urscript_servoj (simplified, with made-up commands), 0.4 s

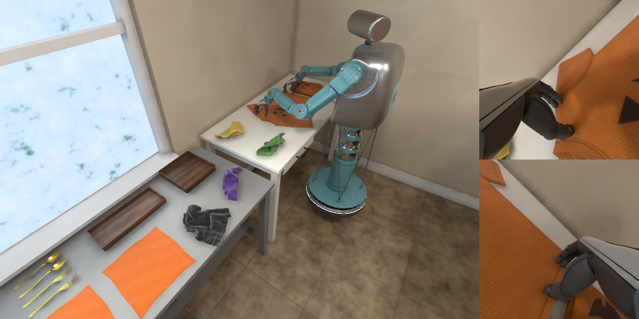R joints 46 27 -46 73 25 -58 35, 609 -226 821, 0 0 -100, 100 0 0, 50, tips 15 14 124, 21 79 125, 4 80 125. L joints 39 13 -28 73 11 -64 24, 609 192 822, 0 0 -100, -100 0 0, 49, tips 15 -15 124, 21 -79 125, 4 -79 125. Torso joints 338. Base. Camera -271 1543 1759, 48 -59 -65, -79 -61 -4
right: servoj([0.8032, 0.4684, -0.7989, 1.2811, 0.4294, -1.0164, 0.6054])
right: rq_move(122)
right: set_thumb([0.015, 0.014, 0.124])
right: set_index([0.021, 0.079, 0.125])
right: set_middle([0.004, 0.080, 0.125])
left: servoj([0.6824, 0.2341, -0.4802, 1.2743, 0.1963, -1.1138, 0.4159])
left: rq_move(124)
left: set_thumb([0.015, -0.015, 0.124])
left: set_index([0.021, -0.079, 0.125])
left: set_middle([0.004, -0.079, 0.125])
set_torso([0.338])
set_base([0.000, 0.000, 0.0000])

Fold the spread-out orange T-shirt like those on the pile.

right: servoj([0.7986, 0.4605, -0.8010, 1.2599, 0.4232, -0.9971, 0.6032])
left: servoj([0.6800, 0.2293, -0.4821, 1.2519, 0.1925, -1.0919, 0.4152])
left: set_thumb([0.015, -0.014, 0.124])
